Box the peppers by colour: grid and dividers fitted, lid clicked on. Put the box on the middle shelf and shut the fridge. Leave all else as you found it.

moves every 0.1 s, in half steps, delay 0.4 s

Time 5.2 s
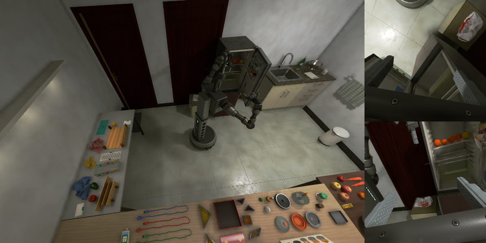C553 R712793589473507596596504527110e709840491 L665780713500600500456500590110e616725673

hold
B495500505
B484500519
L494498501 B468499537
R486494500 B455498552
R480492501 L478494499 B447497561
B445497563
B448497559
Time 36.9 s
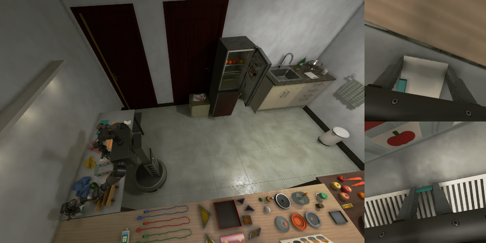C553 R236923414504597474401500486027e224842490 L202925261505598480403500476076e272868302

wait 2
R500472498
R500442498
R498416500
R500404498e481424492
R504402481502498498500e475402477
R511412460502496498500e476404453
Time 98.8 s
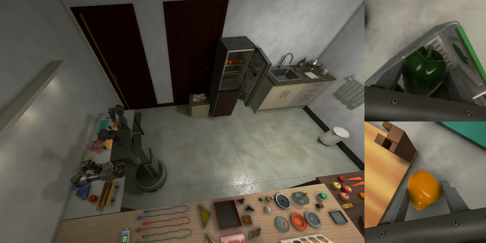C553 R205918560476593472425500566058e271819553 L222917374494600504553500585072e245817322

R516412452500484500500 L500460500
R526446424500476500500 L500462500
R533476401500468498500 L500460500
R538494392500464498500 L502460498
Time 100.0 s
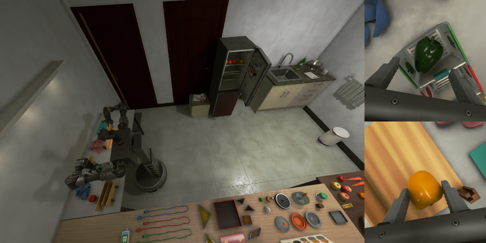C553 R220889521490593464403499525058e285813559 L223896370493600504551500586090e247802316

R535496411500462500500e453482482 L506502451500494500500
R535498413500462498500e445480477 L506504451500496500500
R531496413498460500500 L506502451500496500500e518492465
R531496413498462500500 L506502451500494500500e518490467
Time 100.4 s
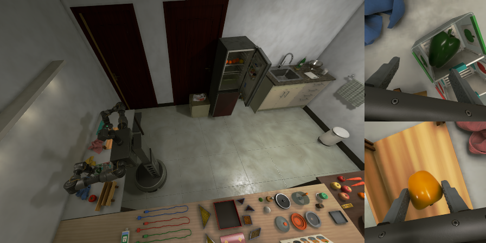C553 R227888501501593463400500497058e279812556 L224896359493600504548500588090e250802307

R531496415500462498500 L506500451500494500500e519496463
R532498417500462498500 L506502451500494500500
R531498415498462500500 L506502451
R531498415500462500500 L506502451500496500500
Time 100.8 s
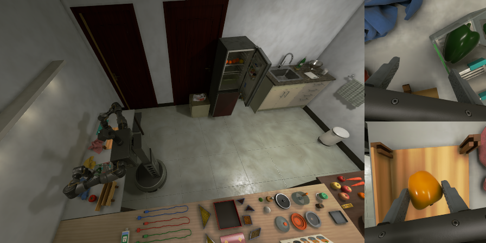C553 R234887482511593465405500469058e268808551 L225897349493600504545500589090e253801298

R532496417500462500500 L506502451498494500500
R532496417500462500500 L506502451498494498500
R531498415498462498500 L506502451500494498500
R531496413498462498500e430488396 L506500451500494500500
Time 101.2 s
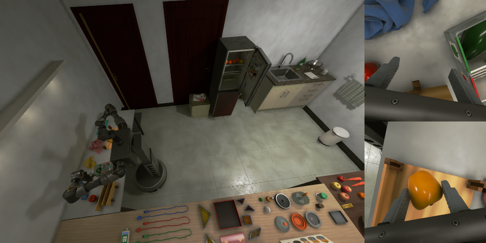C553 R241887464521593470418500443058e252804541 L226897339493600504542500591090e258801290

R531496413500462500500 L506502451500496500500
R533496413500462500500 L506502451500496500500
R533496411500462500500 L505502449500494500500
R533496409500462500500 L506502451500494500500
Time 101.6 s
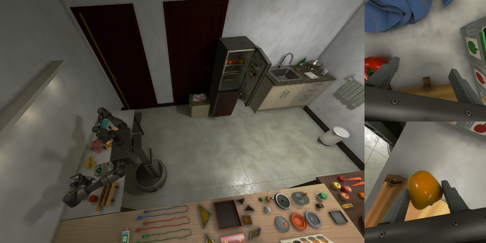C553 R247887449528593476434500425058e235802523 L228898329494600503538500593090e263801283

R532496407498462500500e467492369 L506500453500496500500
R534498403498462500500e478492362 L506500451500496500500
R535498401500464500500e489492356 L506502451500494500500
R535496399500464500500 L506502453500494500500
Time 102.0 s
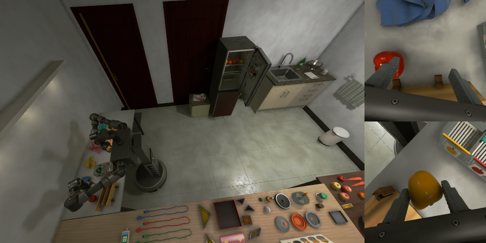C553 R254886430534593485458501409058e222800498 L229898319494600503534500594090e269802276

R533496399500464500500 L506500455498494500500
R532498407500468500500 L505500459498496500500
R528500418498474500500 L504500465500496500500e518494486
R516514450498484500500 L503500473
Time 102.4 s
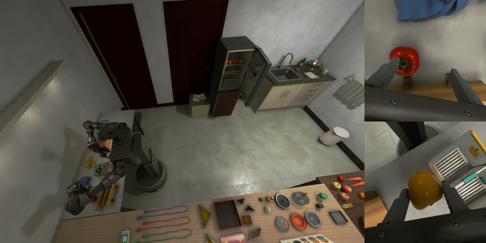C553 R261886409537593495485501401058e217799468 L230899308494600503531500595090e275802270

R508528481 L502500482500498500500
R500524500
R498508502 L500500500
hold
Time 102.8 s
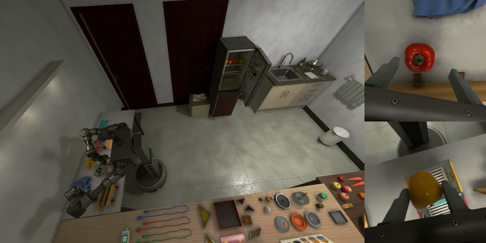C553 R268886389537593504509501400058e221798441 L231899299494600502527500596090e279802266

hold
hold
hold
hold
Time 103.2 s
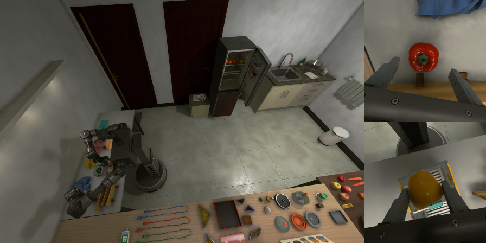C553 R269890387537593505511500401058e222801437 L231899297494600502527500596090e281802265

hold
L500500502
hold
hold
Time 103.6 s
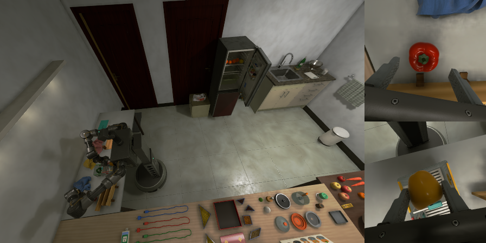C553 R269890387537593505511500401058e222801437 L232899297494600502527500596090e281802265

R500502500
R500518498
R498536498500502498500
R498550498
R498554498
R502554500
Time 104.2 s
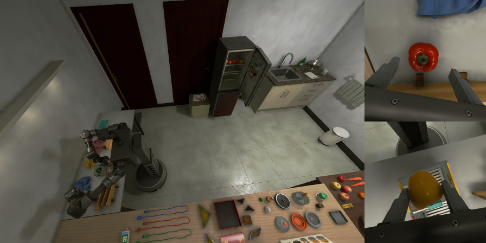C553 R269890387537593505511500401058e222801437 L231899297494600502527500596090e281802265

R502548500
R502540500
R500534502
R500530500
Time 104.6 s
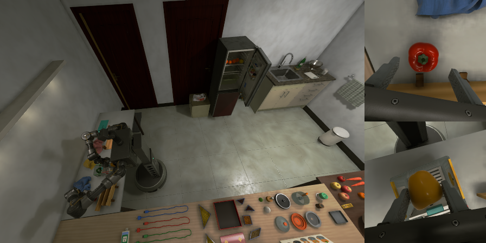C553 R268899386538593504510500401058e222809436 L231899297494600502527500596090e281802265

R500530500
R500530500
R500528500
R500518500
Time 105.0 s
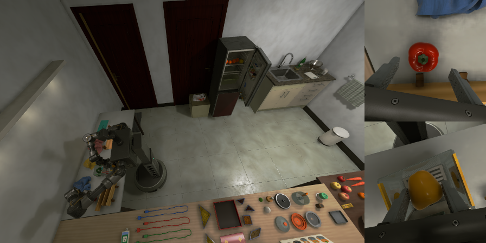C553 R269909386538593504511500401058e222816434 L231899297493600502527500596090e281802265

hold
hold
R500498502500500500507
hold
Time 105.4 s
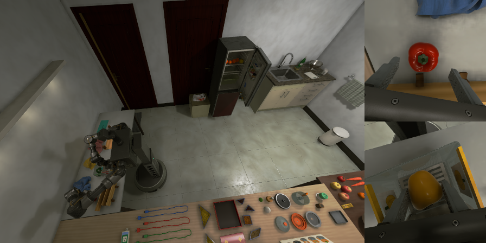C553 R269915386537593504510500401058e223820433 L231899297494600502527500596090e281802265

R500498500
hold
hold
hold
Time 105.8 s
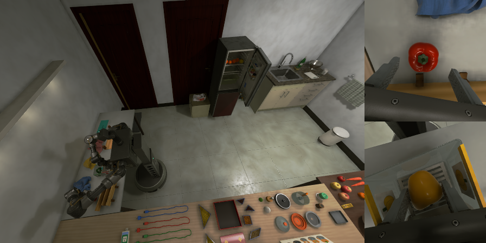C553 R269916386537593504510500401062e223821433 L231899297494600502527500596090e281802265

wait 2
L498522498
L495544495498500500500
L495554495
L496554499
L500552502
L500544502
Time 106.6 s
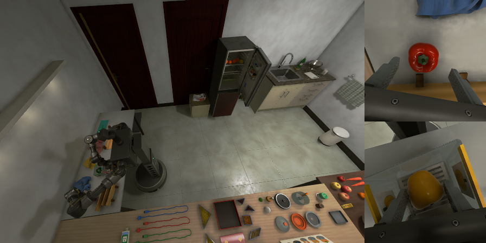C553 R269916386537593504510500401065e223821433 L231901297493600502527500596090e280803265

L502526500
L500510500
hold
L500498500500500500497
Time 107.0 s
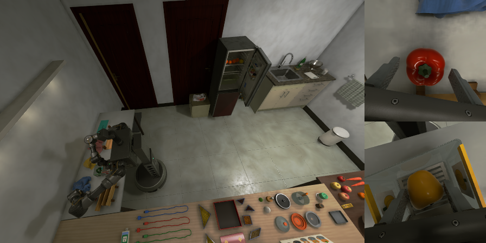C553 R269916386537593504510500401065e223821433 L231912296494600501527500596090e278810267

L500498500500500500496
hold
L500500500500500500497
hold
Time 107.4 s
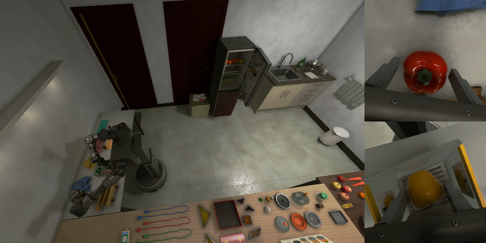C553 R269916386537593504510500401065e223821433 L231916296493600501527501596090e277812267

L502500500500500500497
hold
L500500502500500500497
hold
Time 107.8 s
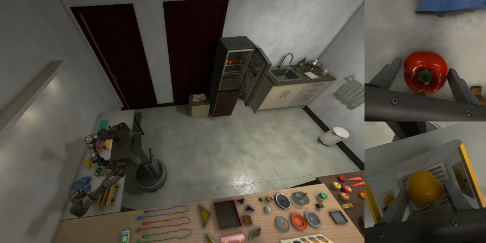C553 R269916386537593504510500401065e223821433 L231916296494600501527500596083e277812267

L500498500500500500497
hold
L500500500500500500497
hold
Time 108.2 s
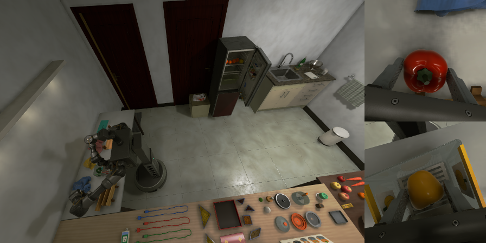C553 R269916386537593504510500401065e223821433 L231916296494600501527500596077e277812267

L500500500500500500497
hold
hold
L500500500500500502497
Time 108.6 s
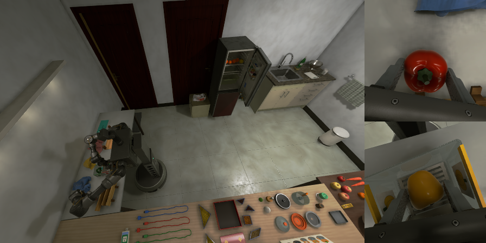C553 R269916386537593504510500401065e223821433 L231916296494600501527500596072e277812267

hold
L500500500500500500500
hold
hold
R500470500 L500492500
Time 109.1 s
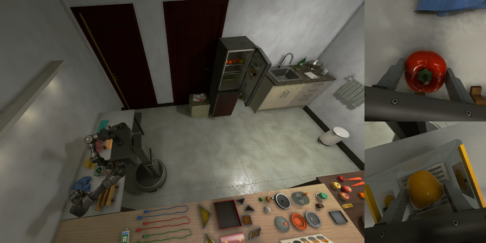C553 R269916386537593504510500401065e223821433 L231916296493600501527500596069e278812267

R500438500 L500482500
R500418500 L500470502
R499416506500500500527 L500464502
R489434522496510497500 L500458502
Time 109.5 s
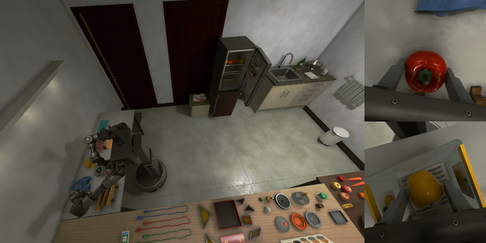C553 R269916386538593504510500401065e223821433 L231916296493600501527500596068e278812267

R477458539491520493500 L500454502e506466497
R467482555489528491500 L498452502
R460496564487534492500 L498450502
R458502564487536490500 L501450504
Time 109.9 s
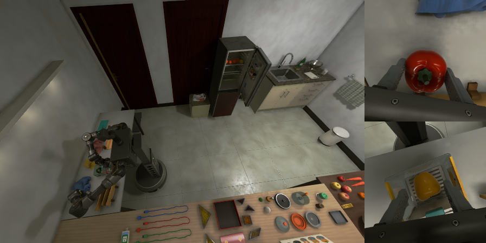C553 R269900386537593504510500401065e222810436 L231911296493600501527500596068e279809266

R458502562487536490500 L503452504
R460502562489536489500 L503454510
R458504564489536491500 L504456518
R456504564489536491500 L504462528500498500500
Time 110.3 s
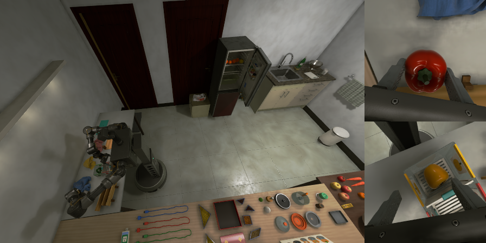C553 R263895395541591492494494400092e217809459 L230902296493600501527501596068e280803265

R458502564489536491500 L505470536500496500500
R458502564491536489500 L508482543
R456502562492536489500e549508598 L508488545500498500500
R456502562493536491500e550504590 L508494545500496500500e479490521
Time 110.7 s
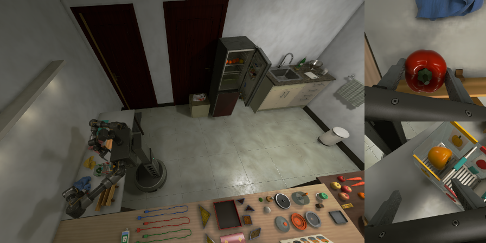C553 R253895410542585470464485408092e219814489 L231891298493600502527500596068e281797265

R456502562493536491500e558506585 L508496545e477488523
R456502564493536491500e558506577 L508496547500496500500
R456504564493536491500e555506567 L510498547
R454502564493538493500 L510496547500496498500
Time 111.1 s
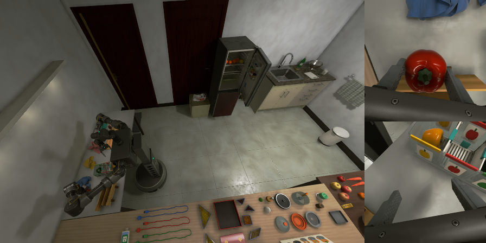C553 R245896422539580455443483420092e228818513 L232887306493600501525501597068e279795268

R454502564495538493500 L508496547
R454504564497538490500 L508498547502496500500
R457504560497534490500 L508498543
R474502536497520494500 L506498528
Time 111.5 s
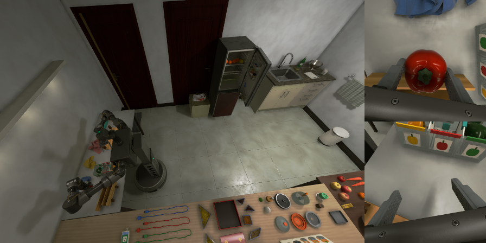C553 R235896435530575441422484439092e241819530 L234886316493600501522501598068e274793273

R490500513
R498498500500502502500
hold
R502500498
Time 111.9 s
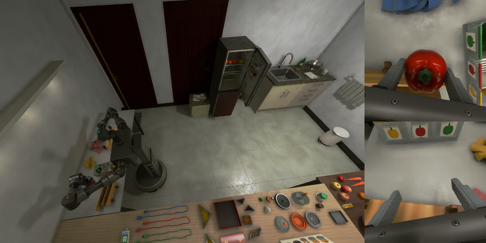C553 R225897449517571432408488464092e252820541 L235886326493600501519500598068e269793278

R499500504500502498500 L501498504
R481502527497514496500 L503496520500498500500
R463504553497530494500 L507496537500496500500
R454504568497538492500 L508496547498496500500
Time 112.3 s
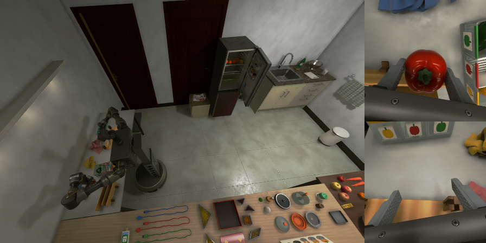C553 R222897452513570430405488470092e253820542 L236886328493600501519500598068e268793279

R453502571497538492500 L508496549498496500500
R452502569497538492500 L508496547500496500500
R452504567499538492500 L508498545
R452504567499538492500 L508498545500498500500e477490539
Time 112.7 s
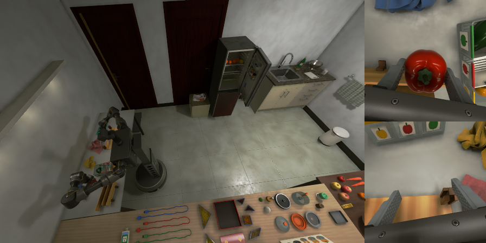C553 R218897457508569428402490480092e257820545 L236885332493600501518500598068e266792281

R452504569499538492500 L508496547500496500500
R453506573499538494500 L508496547500496500500
R453506571499538494500 L510496547500496500500
R451504571501538494500 L510496547
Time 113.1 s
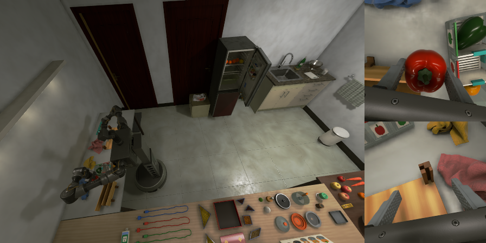C553 R209898471493568427400496505092e265820549 L238885341493600500515501599068e260792289

R453502571501538496500 L508496545502498500500
R453504573501540496500 L508498545502496500500
R453506575501540496500 L508496547500496500500
R451504575501538496500 L508496547500496500500
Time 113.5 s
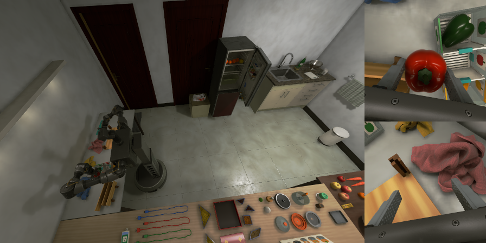C553 R199899485477568431405501533092e269820552 L239884351493600500513501599068e256791298

R451504575501538496500 L508496547
R451506575504538497500e492496497 L508498545500496500500
R453504575504538497500 L508496545
R452502579504540497500 L508496543500496500500e490494546
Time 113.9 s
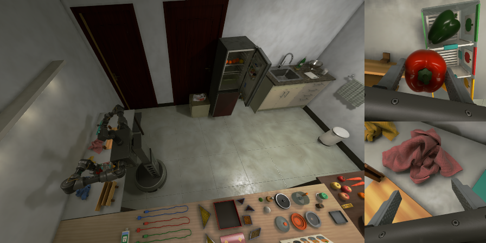C553 R187900503459570442421505561092e271820553 L241884362493600500510500599068e252791307

R454506579504540497500 L507498539e493492541
R454506579506538499500 L506500531500498500500
R452504581506538501500 L505504524
R452502581506538501500 L504510514
